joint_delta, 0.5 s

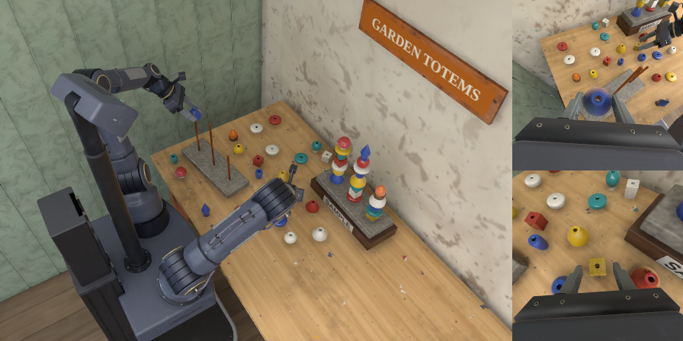R joints -5 52 8 100 -40 2 -2, 568 -4 42, 44 45 -78, 71 -70 0, 56. L joints 64 -6 22 113 32 53 -95, 381 374 239, 54 -33 -78, -52 -85 0, 53. Torso joints 476. Base. Camera -97 -847 1428, 34 55 -76, 85 -53 0

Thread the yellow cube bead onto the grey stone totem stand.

R487542479474500479499460 L496585483555535388400490
